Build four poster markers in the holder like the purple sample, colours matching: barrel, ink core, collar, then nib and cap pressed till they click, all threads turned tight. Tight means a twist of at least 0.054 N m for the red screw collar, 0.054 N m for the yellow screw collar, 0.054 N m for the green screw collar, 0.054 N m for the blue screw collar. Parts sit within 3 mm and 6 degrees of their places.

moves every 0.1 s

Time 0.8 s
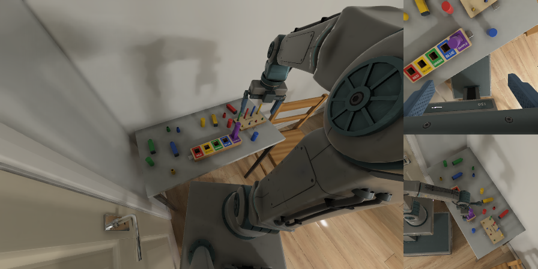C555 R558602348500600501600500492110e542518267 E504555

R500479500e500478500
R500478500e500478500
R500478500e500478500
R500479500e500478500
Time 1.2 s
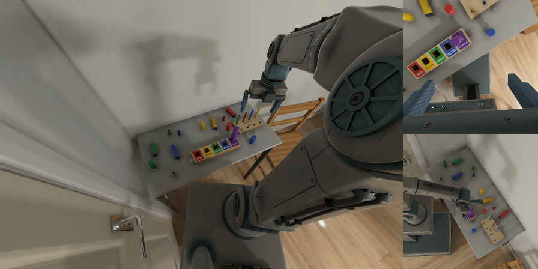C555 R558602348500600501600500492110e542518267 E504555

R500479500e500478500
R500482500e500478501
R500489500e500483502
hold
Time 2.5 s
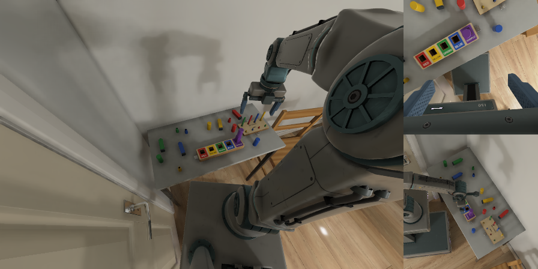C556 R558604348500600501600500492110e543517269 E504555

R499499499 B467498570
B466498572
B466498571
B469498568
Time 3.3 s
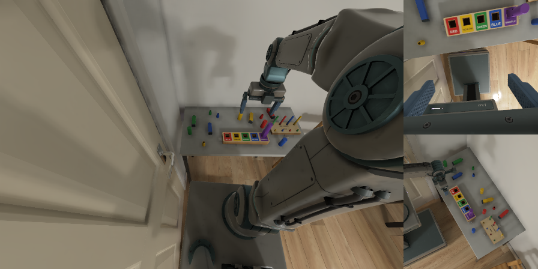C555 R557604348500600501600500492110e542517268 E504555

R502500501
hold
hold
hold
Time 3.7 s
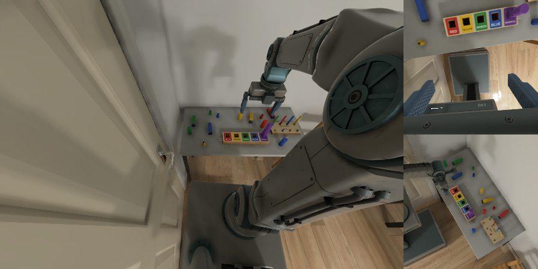C555 R558604348500600501600500492110e542517267 E504555

hold
B500500500
E490500
E465500
E435500
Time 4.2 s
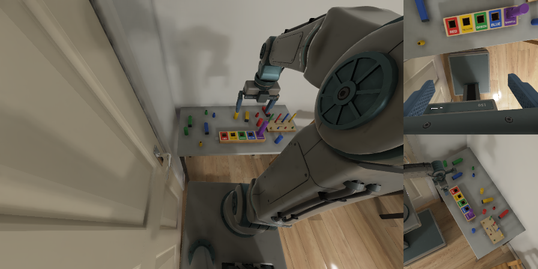C555 R550604352500600501600500499110e539517270 E501555

E415500
E417500
E441500
hold
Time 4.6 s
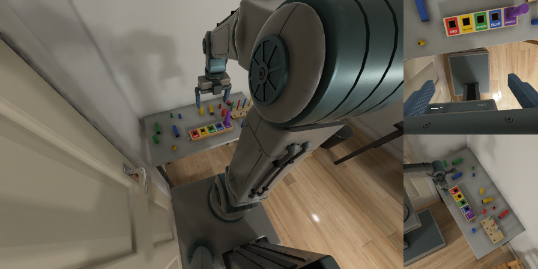C555 R510604361500600501595500530110e526517280 E483555

hold
hold
hold
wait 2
R494508503499500500460
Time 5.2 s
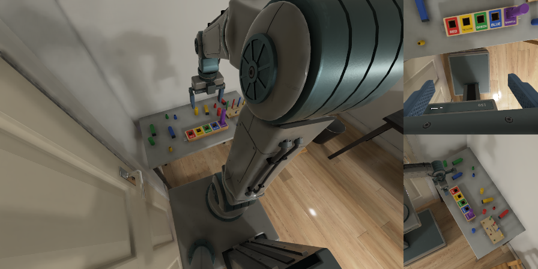C555 R507604361500600500595500532110e524517281 E481555

R487517506498500499460
R477529512496499498460
R469538516494498498474
R464545517492498498500
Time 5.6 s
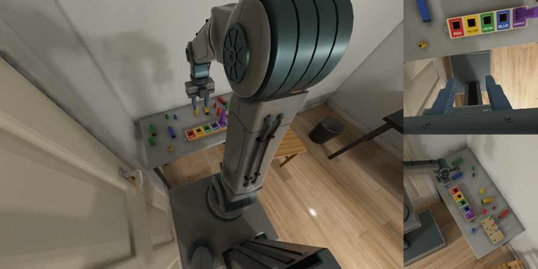C555 R500612365501600496594500533044e520518294 E481555

R463547518492498497500
R463547517491498496500
R463547517490498496500
R463547517489498496500
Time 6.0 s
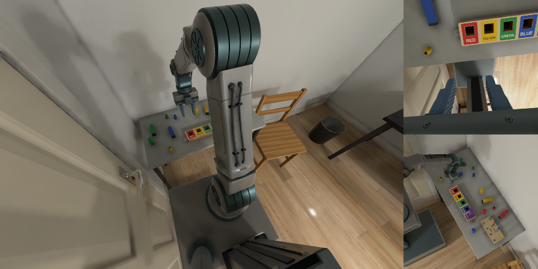C555 R483634373507598481593500536044e509528318 E481555

R463547517490498496500
R463547517490498496500
R463546517490497496500
R464546517490497496500
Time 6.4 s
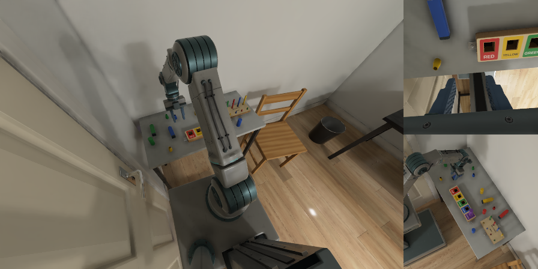C555 R467653380514593467592500539044e495547339 E481555

R464546517491498496500
R465545517493499497500
R467542517494499497500
R474533513496499498500
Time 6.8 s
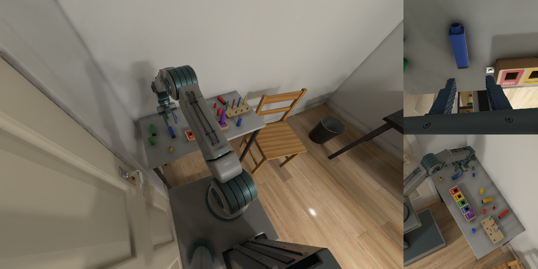C556 R455669387520588457591500541044e483574352 E481555

R482523509498499499500
R491511505
hold
hold
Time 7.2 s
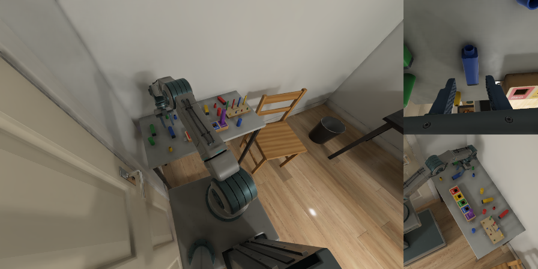C556 R448677390522587455591499542044e479584354 E481555

hold
hold
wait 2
R501499501
hold
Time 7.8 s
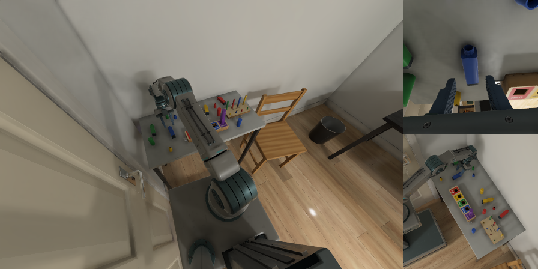C555 R448677390521587455591500542044e479584354 E481555

hold
hold
R499507500
R499515500
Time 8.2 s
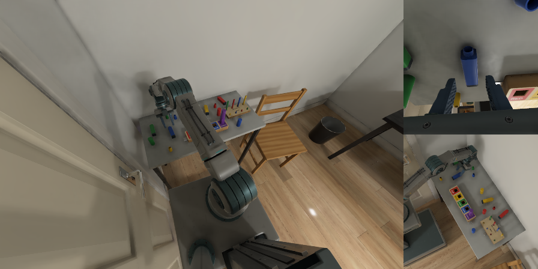C555 R448678391521587455591500542044e479585355 E481555

R500523500499499500500
R500525500
R501523499
R500516500
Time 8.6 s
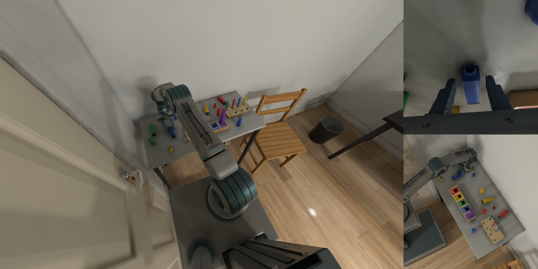C556 R448688390522586454590500543044e478592356 E481555

R500508500
hold
hold
R500499500500500500477
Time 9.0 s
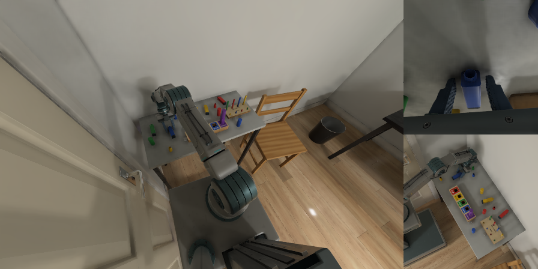C555 R448690391522586455590500543042e478593356 E481555

hold
hold
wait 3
R501489500501500501500
R502476501504500502500
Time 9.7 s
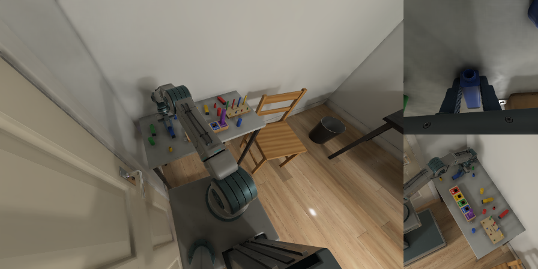C556 R448688390522587455590500543026e478592356 E481555

R511460503511501505500
R524453504517501508500
R538457505523501511500
R547468505526500513500
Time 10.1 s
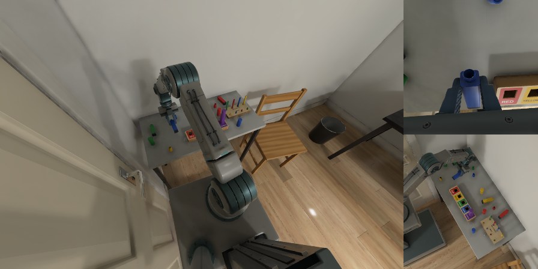C555 R457672392511596476591500542026e487563348 E481555

R551480506528500513500
R550486506528501513500
R549490506528501513500
R548491506528501513500
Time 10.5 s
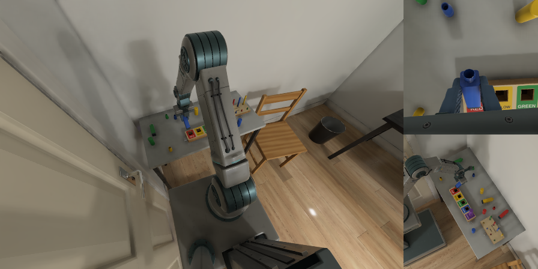C555 R475665394495599511591500541026e505540335 E481555

R549491506528501513500
R549490506529501513500
R552488506529501513500
R554487505529501513500e560504503
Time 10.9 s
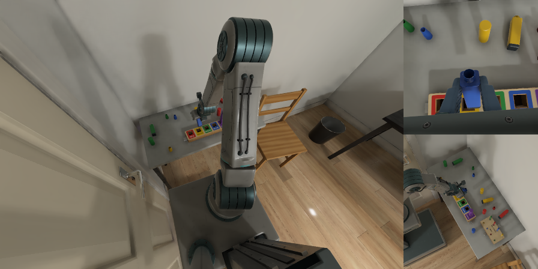C555 R499661397477582553592499540026e527535332 E481555

R558492505527501513500
R556499503525501512500
R541510502519501509500
R522517501512501505500
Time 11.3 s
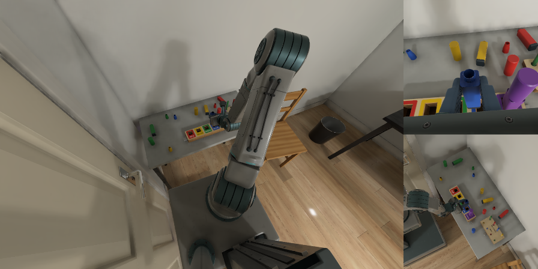C555 R520661397467555577592500539026e550543337 E481555

R507514501
R502506501
hold
R500500500500500500500
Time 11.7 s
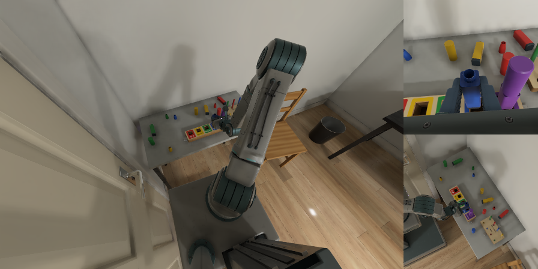C555 R522664398467551579592500539026e553549341 E481555

R500500501
hold
R502502501
R504504501
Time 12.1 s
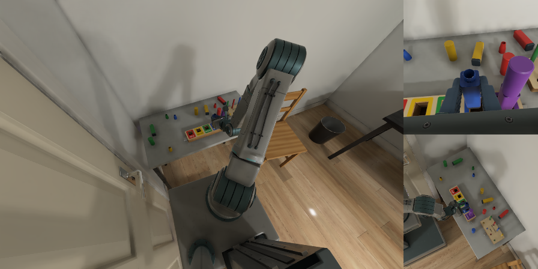C555 R522664398467551579592500539026e554549342 E481555

R504505501
R502505501
R500506500
R500508500
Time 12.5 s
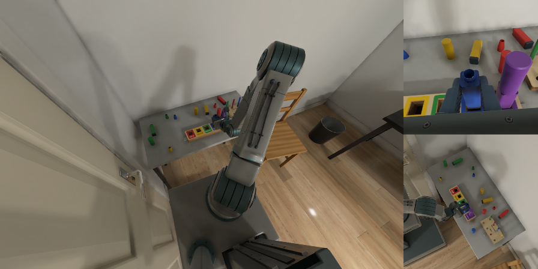C555 R523667398467551579592500539026e555551343 E481555

R500512500
R500515500
R500518500
R500515500
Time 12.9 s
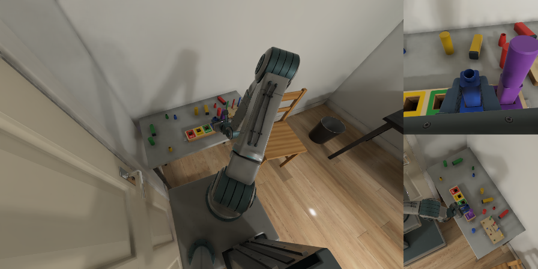C556 R523672398467551579592500539026e556557347 E481555

R500509500
hold
hold
R501500500500500500512
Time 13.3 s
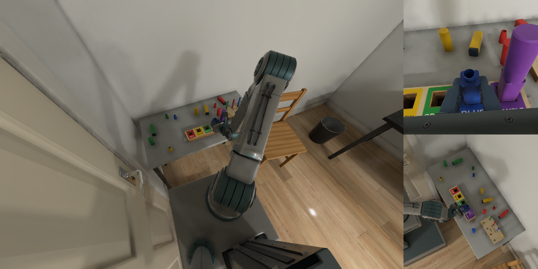C555 R523675398467551580592500539026e557559349 E481555

hold
R500500500
hold
hold
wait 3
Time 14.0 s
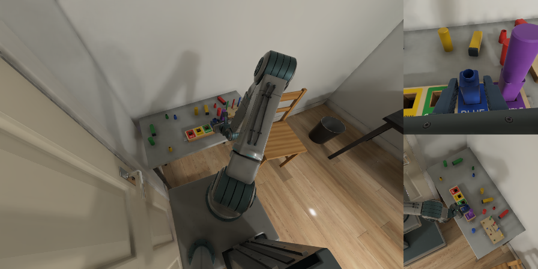C555 R523675398467551580592500539038e557559349 E481555

hold
R500500499
hold
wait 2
R500491500496500498500
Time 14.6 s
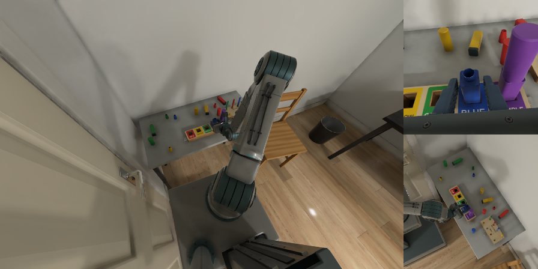C556 R523675398467551579592500539038e557559349 E481555

R499480500492500496500
R493465499487500494500
R485458498482500493506
R469464498480500491500
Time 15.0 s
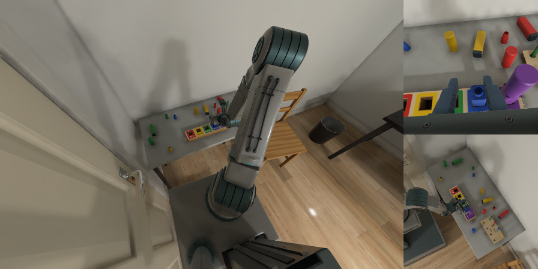C555 R519660398472569567592500538038e546540335 E481555

R453479498479500490500
R441496498479500491500
R438507498480500492500
R438514496481500492500
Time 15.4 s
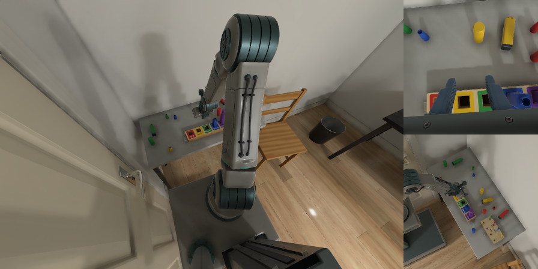C555 R495659397481588545592500538044e525532329 E481555

R438516497482500492500
R439516497483500492500
R440516497484500493500
R440516497485500493500
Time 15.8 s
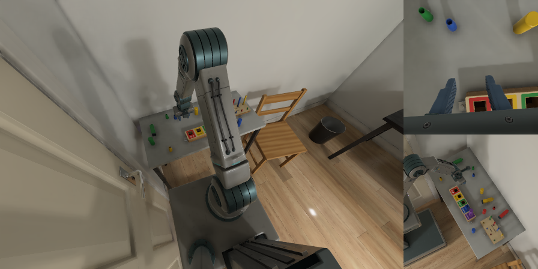C555 R473665396490596525592500538044e502540333 E481555

R439516498486500494500
R439515498487500494500
R440515499487500495500
R439514499488500495500
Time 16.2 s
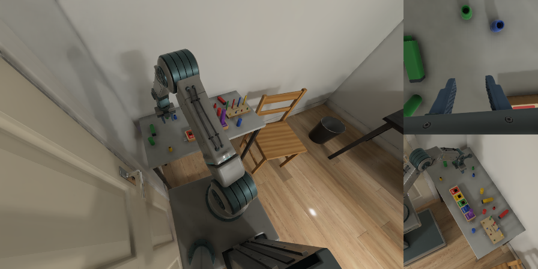C555 R445672396499600503592500538044e485554340 E481555

R439515499489501496500
R440514499491500496500
R445513500492500497500
R457509500494500498500
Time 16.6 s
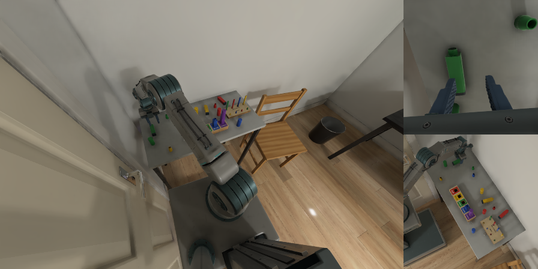C555 R421677395505599489593500538044e471575344 E481555

R471506500496500499500
R485502500
hold
hold
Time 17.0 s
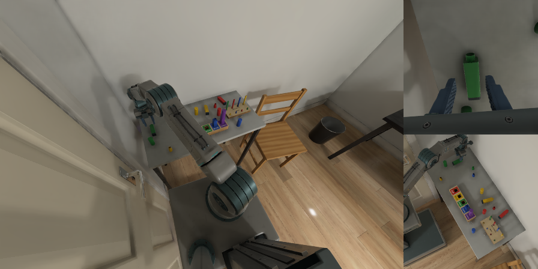C555 R415678395506599487592500538044e466584345 E481555

hold
hold
R500500501
hold
R500500501
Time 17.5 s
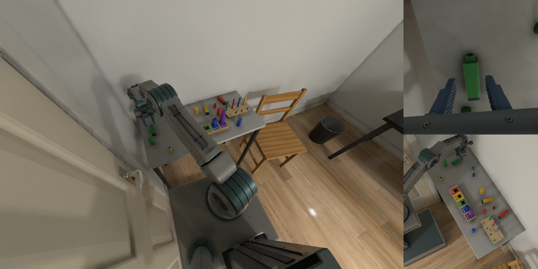C555 R415678395505599487592500538044e466584345 E481555

hold
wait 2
R501507500
R501514500
R501522500
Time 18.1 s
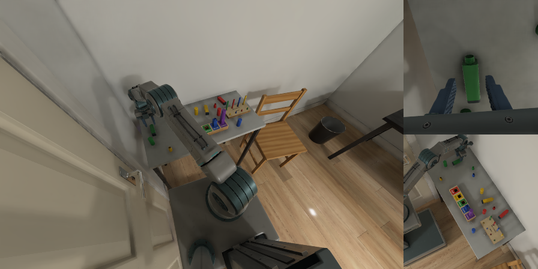C555 R415681395505599487592500538044e466585346 E481555

R501525500
R501522500
R500515500
R500507500
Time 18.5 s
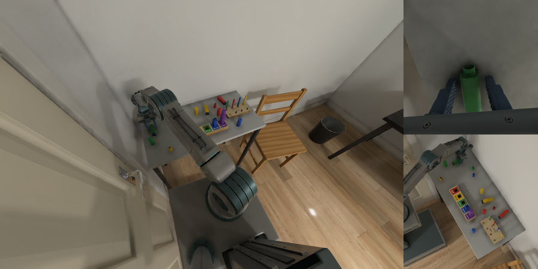C556 R415690396505599487592500538044e465591347 E481555

hold
hold
R500499500500500500477
hold
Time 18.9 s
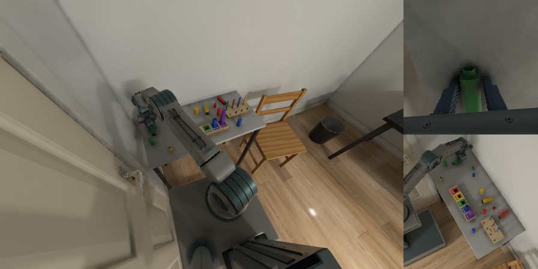C555 R415690396505599487592500538026e465591347 E481555

R500500500
hold
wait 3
R501490500
R503480501502500501500
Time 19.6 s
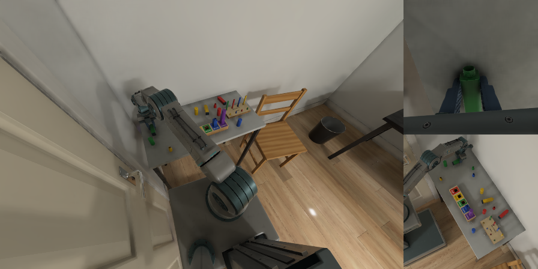C556 R415689395505599487592500538026e465590347 E481555

R517473501507500503500
R533475500512500505500
R546478500516500507500
R552483500519500508500
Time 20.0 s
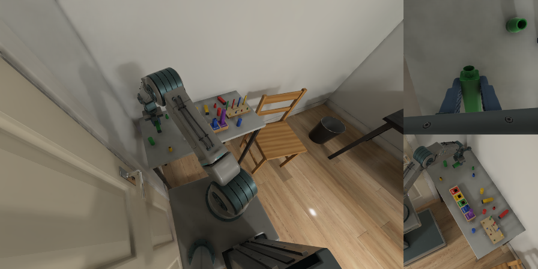C555 R430678396497600506592500538026e473568342 E481555

R555486499522499509500
R556486499525499510500
R556486500526500511500
R554486500527500511500
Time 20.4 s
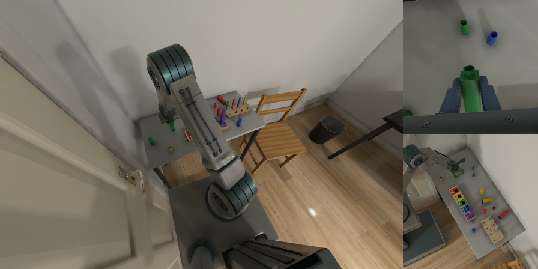C555 R453673396483590540592500538026e482548332 E481555

R552485500527500511500
R551484500527500512500
R553483501527500512500
R555483501527500512500e504515522
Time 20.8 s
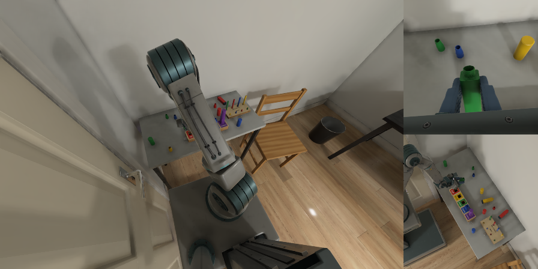C555 R475666396470564571592500539026e484545329 E481555

R556482500527500512500e507526534
R558482498527500512500
R560486497525500511500
R560493497522500510500
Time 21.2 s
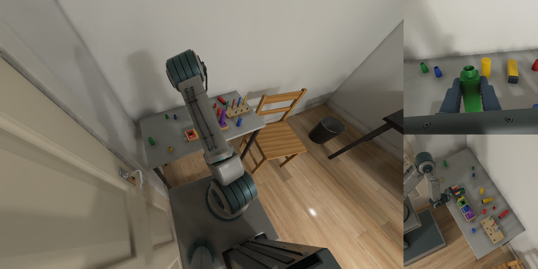C555 R496660394464534587592500539026e490557345 E481555

R548503497518500508500
R530514498512500505500
R513516499507500503500
R503510500
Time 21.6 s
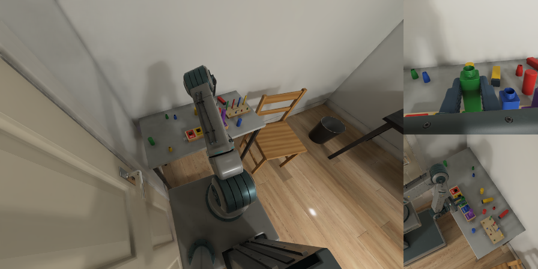C556 R510664393462514591592500539026e499577360 E481555

hold
hold
R500500500
R500502500
R500505499e495507501
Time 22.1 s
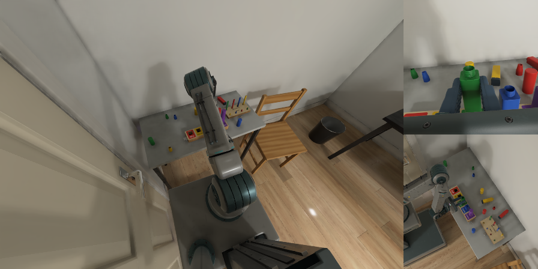C555 R509664393462514591592500539026e499578361 E481555

R499508500500501500500e496509502
R499509500
R500511500
R501514499
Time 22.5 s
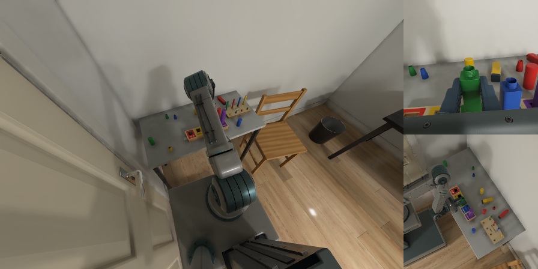C555 R509668393462514592593500538026e498582362 E481555

R500516499
R500516499
R500513499
hold
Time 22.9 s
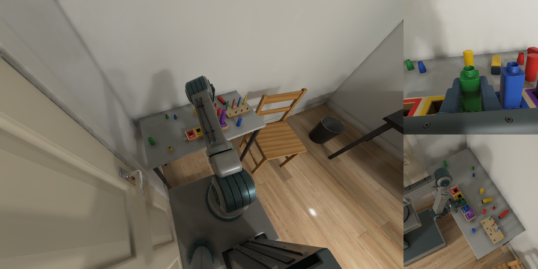C556 R509674393463513592593500538026e499589365 E481555

hold
hold
R501501500499500499512
hold
hold
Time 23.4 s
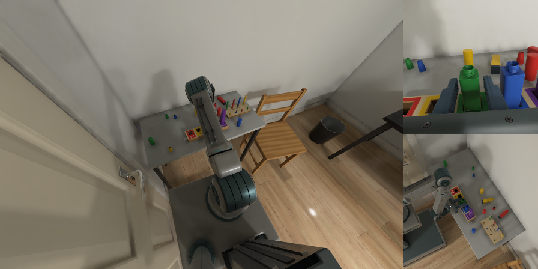C555 R509674393463514592593499538038e499589365 E481555

hold
hold
hold
hold
R500488500
